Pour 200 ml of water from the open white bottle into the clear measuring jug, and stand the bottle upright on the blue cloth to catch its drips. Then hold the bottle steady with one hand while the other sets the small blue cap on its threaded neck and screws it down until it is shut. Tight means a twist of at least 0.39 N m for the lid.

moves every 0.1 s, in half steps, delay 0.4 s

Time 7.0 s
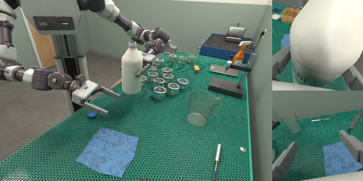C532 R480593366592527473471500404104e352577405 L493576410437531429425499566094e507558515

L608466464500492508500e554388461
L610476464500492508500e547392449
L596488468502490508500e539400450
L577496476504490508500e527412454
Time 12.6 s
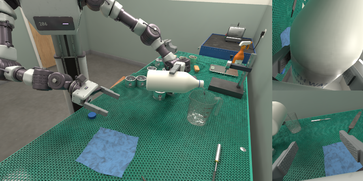C532 R480593366592527473471500404104e352577405 L540583393451502413494400502095e521549482

hold
L494498502497500490500
L494502502495500478500
L496504502494500472500
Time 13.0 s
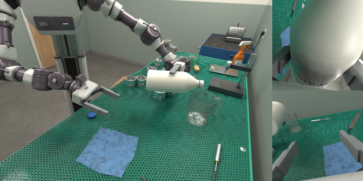C532 R480593366592527473471500404104e352577405 L540583393451502413494400502095e521549482

L496504502495500476500
hold
L494496502498500496500
hold
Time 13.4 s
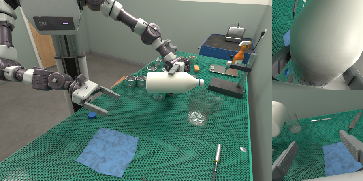C532 R480593366592527473471500404104e352577405 L540584393451505413485401503095e521548482

hold
hold
hold
L492490502
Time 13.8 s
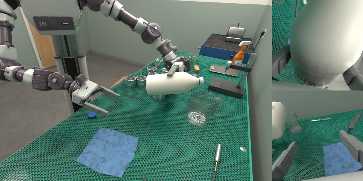C532 R480593366592527473471500404104e352577405 L540585393452507413476403505095e522547481

L490488505
L490486505
hold
hold
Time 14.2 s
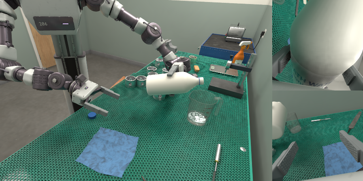C532 R480593366592527473471500404104e352577405 L541585393452507413476403505095e522547481

hold
hold
hold
hold
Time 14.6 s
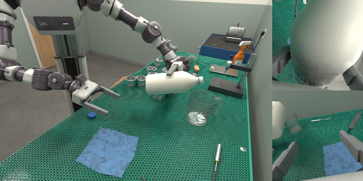C532 R480593366592527473471500404104e352577405 L540585394452507413476403505095e523545482

hold
hold
hold
hold
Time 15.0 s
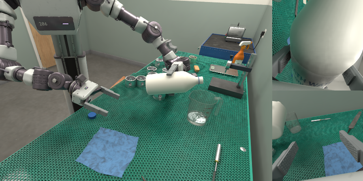C532 R480593366592527473471500404104e352577405 L540585394452507413476403505095e523545482

hold
hold
hold
L492486500503500512500
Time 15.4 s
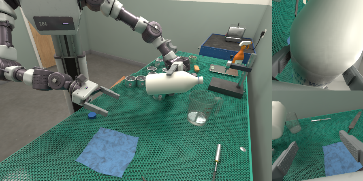C532 R480593366592527473471500404104e352577405 L540585394452507413476403505095e523545482

L492480500503500524500
L492478502506500530500
L494480502504500528500
L496482502503498520500
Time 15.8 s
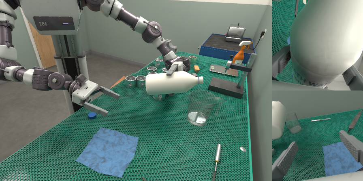C532 R480593366592527473471500404104e352577405 L540585394452507413476403505095e523545482

L494486502503500512500
L494490502500500506500
hold
hold
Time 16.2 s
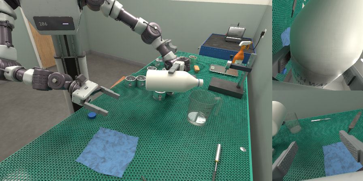C532 R480593366592527473471500404104e352577405 L540582394451502413493400502095e522547483

hold
hold
hold
hold
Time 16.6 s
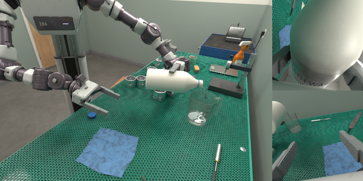C532 R480593366592527473471500404104e352577405 L539582394451501413497400501095e522548483

hold
hold
L496492500500500498500
L494496502497500488500
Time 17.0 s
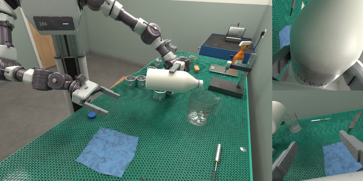C532 R480593366592527473471500404104e352577405 L539582394451501413497400501095e522548483

L494502502495500478500
L494506502495500474500
L496504500495500476500e499502484
L496500502
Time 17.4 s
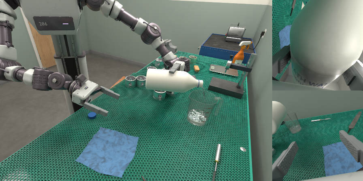C532 R480593366592527473471500404104e352577405 L540582394451501413496400501095e522547483

hold
hold
hold
hold
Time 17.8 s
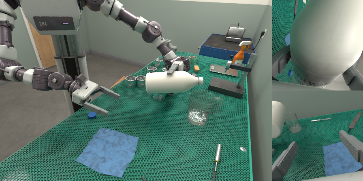C532 R480593366592527473471500404104e352577405 L540584394451506413481402504095e523545483

hold
hold
hold
hold
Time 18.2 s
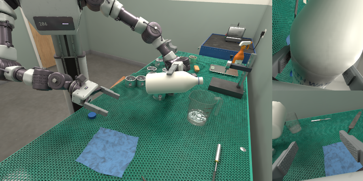C532 R480593366592527473471500404104e352577405 L540584394451507413479402504095e522546482

hold
hold
hold
hold
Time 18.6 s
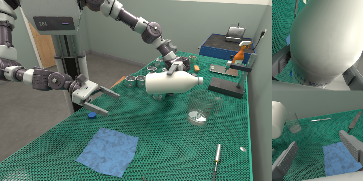C532 R480593366592527473471500404104e352577405 L540584394451507413479402504095e522546482

hold
hold
hold
hold
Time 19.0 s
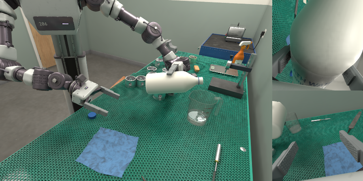C532 R480593366592527473471500404104e352577405 L540584394451507413479402504095e522546482

hold
hold
hold
hold
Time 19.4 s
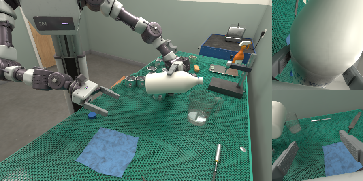C532 R480593366592527473471500404104e352577405 L540584394451507413479402504095e522546482

hold
hold
hold
hold
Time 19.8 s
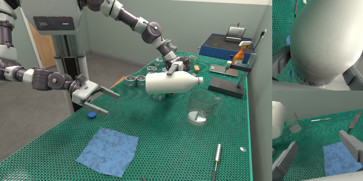C532 R480593366592527473471500404104e352577405 L540584394451507413479402504095e522546482

hold
hold
hold
hold
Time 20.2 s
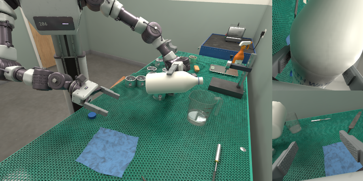C532 R480593366592527473471500404104e352577405 L540584394451507413479402504095e522546482

hold
hold
hold
hold
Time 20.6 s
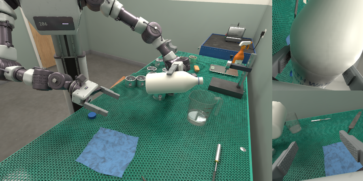C532 R480593366592527473471500404104e352577405 L540584394451507413479402504095e522546482

hold
hold
hold
hold
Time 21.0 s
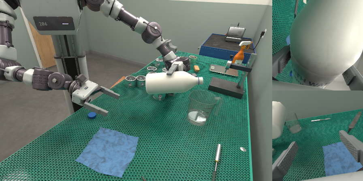C532 R480593366592527473471500404104e352577405 L540584394451507413479402504095e522546482

hold
hold
hold
hold
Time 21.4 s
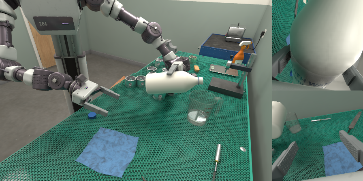C532 R480593366592527473471500404104e352577405 L540584394451507413479402504095e522546482

hold
hold
R480496495 L496494500497500490500
R461496486500498502500 L498498500495500478500
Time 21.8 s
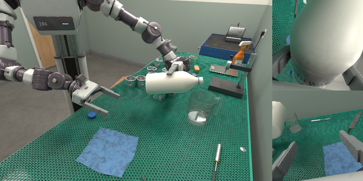C532 R480593366592527473471500404104e352577405 L540584394451507413479402504095e522546482

R441496475500496502500 L498500500492500468500
R432494470500494502500 L496502500492500462500
R428496468500494502500 L496498500490500461500
R428496468500494502500 L496492500490500461500
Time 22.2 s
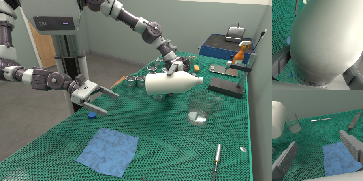C532 R478593366592527473471500404104e352577405 L540585394452508413475403505095e523546482

R428498470500494502500 L492488500492502460500
R426496468500494502500 L488484499492502460500
R426494468500494500500 L475484491492502462500
R428496468500494500500 L461486478490504463500
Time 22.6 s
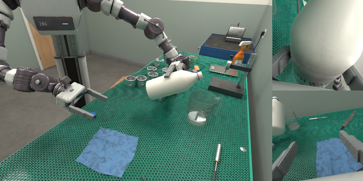C532 R468593360593529475474500403104e342574401 L541586393455514412455411509095e525540481

R436498474500496502500 L438488459488506463500
R449496479500496502500 L421490442488510463500
R469496490 L406492431488512467500
L402492427488514471500
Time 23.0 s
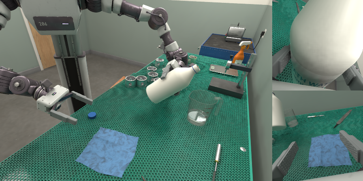C532 R455593354593530479478500402104e331570397 L540586392459521411433427514095e530527483

L398494424488514473500
L400494424488512473500
R498498502 L400496424488512473500
L400496424488512473500
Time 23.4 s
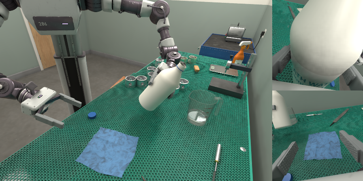C532 R445593350593531481481500402104e324567395 L525586381461525412416450523095e531519482

L397494422488512473500
L399496422490512472500
L402500423490512472500
L404510425491512474500
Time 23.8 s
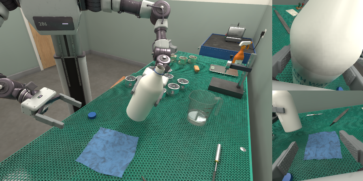C532 R445593350593531481481500402104e324567395 L507586366459527413411469532094e531519473

L410532431491510478500
L422552440493506484500
L443568457495504490500
L462564472
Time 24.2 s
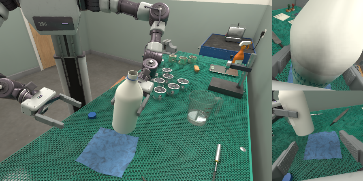C532 R445593350593531481480500402104e324567395 L489588351458530414409488540094e528521460

L479548487e466542464
L488530495
L494516498
L494512498
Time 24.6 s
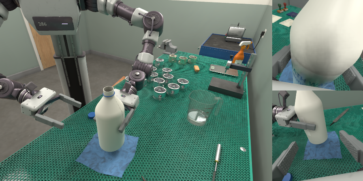C532 R445593349593531481480500402104e324567395 L476599340457531415411499545094e520529445

hold
hold
hold
hold
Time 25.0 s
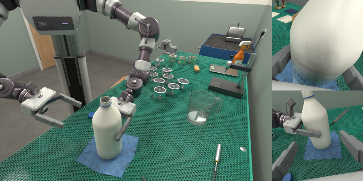C532 R445593350593531481481500402104e324567395 L474605339457531415411499545094e516535440

L498494502498500498500
hold
hold
R496496504
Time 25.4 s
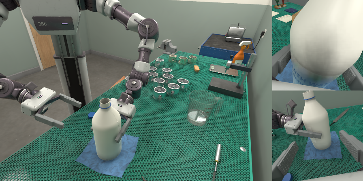C532 R445593350593531481481500402104e324567395 L474606338457531415411499545094e515537439

hold
hold
hold
L496498502500500500510
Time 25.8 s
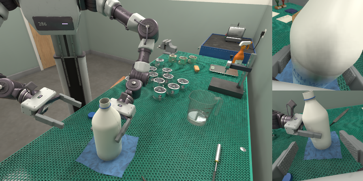C532 R445593350593531481481500402104e324567395 L474606338458531415411500545094e515537439

hold
hold
hold
L500500506
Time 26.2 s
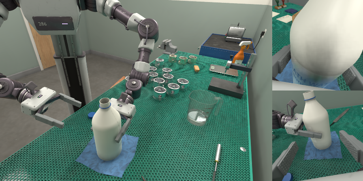C532 R445593350593531481481500402104e324567395 L474606338458531415411500545094e515537439

L507492522
L518484541
L532474568
L539468586500498500500e546472577
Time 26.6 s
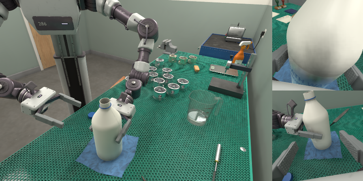C532 R445593350593531481481500402104e324567395 L474606338458531415411500545104e515537439

L533468590508492502500e547464585
L519472585516486503500e538464576
L499482560522480505500e525464545
L482496539526476507460
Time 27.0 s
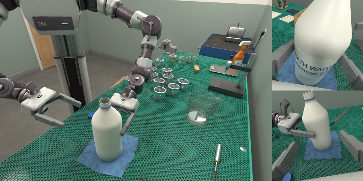C532 R445593350593531481481500402104e324567395 L478603346458531415410500544104e519534445

L471504524531474508500
L469508524533474508500
L471506524530472506500
L472504528530472506500
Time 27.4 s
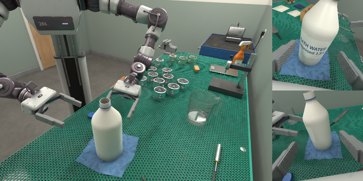C532 R445593350593531481481500402104e324567395 L481599361466539414406494535104e527527459

R502500502 L469504526530472506500
R506504500 L468504528531474508500
R512508497 L467506526530474506500
R514508497 L470504528530472506500
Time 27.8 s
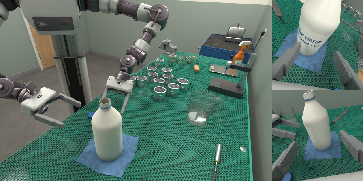C532 R445593350593531481481500402104e324567395 L477601364477552418403485518079e527523459

R516510497 L468506528532472506500
R518510499 L468510530533472508500
R520512497 L468514530532472506500e452460399
R520512497 L470518530532472506500
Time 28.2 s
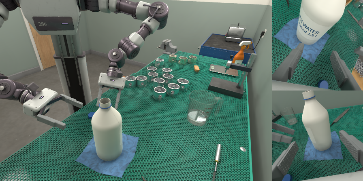C532 R447594349593531482481500402104e325567395 L471602370489568428403478494064e526520454

R520510497 L470520530532472506500
R518510497 L468522532532470506500
R520510497 L468524532532470506500
R520510499 L466524534532472506500
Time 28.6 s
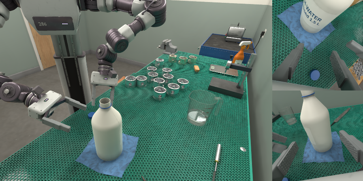C532 R451596349593531482481500402104e329568395 L465604375497581442407476472064e521515440

R520512497 L466524534532472506500
R520512499 L464520534532472506500
R520512497 L466520532532470506500
R518510499 L464520532533470508500
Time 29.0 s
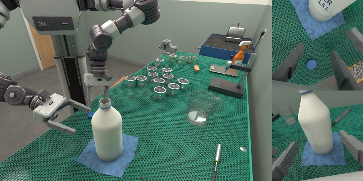C532 R455599348593531482481500402104e334568394 L460608380502591458415480452064e510510424

R518510497 L464520534531472508500
R516508499 L466518532528474506500
R514506499 L470514528524478507500
R510504499 L475510521520484505500
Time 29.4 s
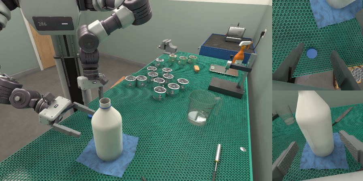C532 R458601347593531482481500402104e339568394 L454612385504597476425487436064e501510414

R504502500 L485506513512490503500e487500491
L492502506e490496493
Le498498498
hold
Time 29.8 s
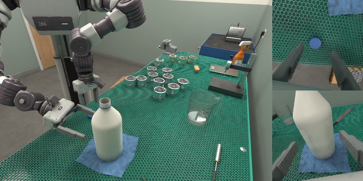C532 R462603347593531482481500402104e343568394 L448616390501600494437497422064e495512410

hold
hold
hold
hold
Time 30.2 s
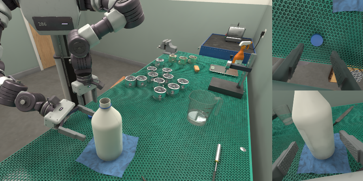C532 R462603346593531481481500402104e344568394 L446617392500600500441500419064e493512408

L502500502
L504502502
hold
hold
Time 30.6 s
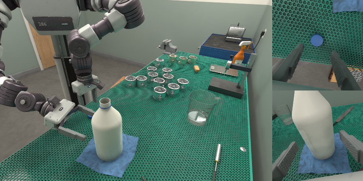C532 R462603346593531481481500402104e344568394 L446617392500600500441500419064e493512409

hold
R516504499 L498512502
R536512496 L498528502
R554518493 L500546504
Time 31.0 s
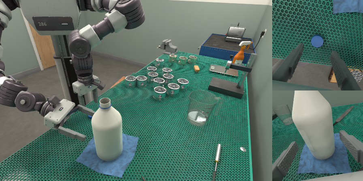C532 R462603346593531481481500402104e344568394 L447617392500600500441500419064e494513409

R560520491 L502554504
R560518491 L500552504
R556516491 L500542502
R544514494 L498530502
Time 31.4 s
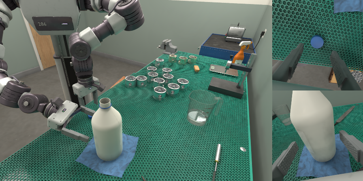C532 R465604346593531482481500402104e347568394 L447619392500600500441500420064e493514409

R530508494 L498520502
R522504497 L498516502
R518504497 L496514500
L498510500
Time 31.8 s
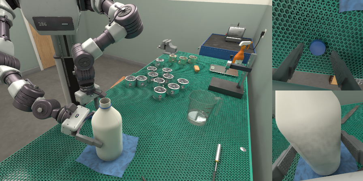C532 R478609344593531482481500402104e362565394 L447630392500600500441500419064e492522409

R504500502 L498504502
hold
hold
hold
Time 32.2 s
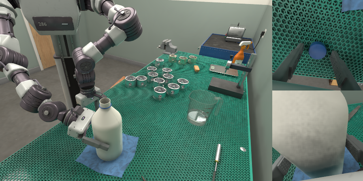C532 R483610342593531482481500402104e371561394 L447633392500600500441500419064e492524410

R496496504500500500484 L498498500500500500460
L498498500500500500460
L498498502500500500460
L498498502500500500460
